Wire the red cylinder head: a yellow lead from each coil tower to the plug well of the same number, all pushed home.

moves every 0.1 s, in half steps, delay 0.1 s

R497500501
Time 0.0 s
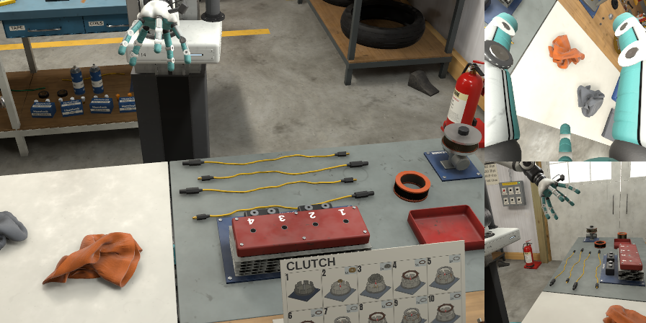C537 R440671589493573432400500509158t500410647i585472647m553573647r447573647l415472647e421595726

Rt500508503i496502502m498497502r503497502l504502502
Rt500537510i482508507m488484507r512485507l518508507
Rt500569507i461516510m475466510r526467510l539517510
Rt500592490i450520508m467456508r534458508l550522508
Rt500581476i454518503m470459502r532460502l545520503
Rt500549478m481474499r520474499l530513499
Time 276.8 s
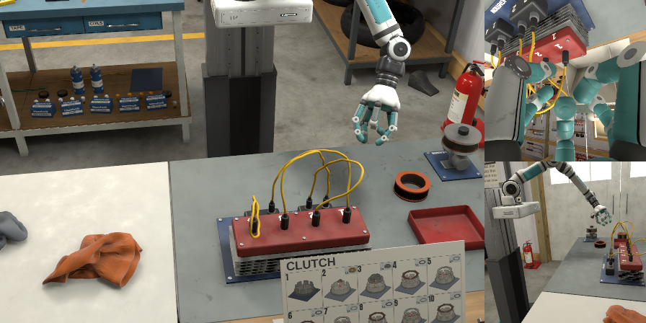C537 R587722566473577442528448419035t500469647i526492608m514520646r512483593l477492647e552604657

done
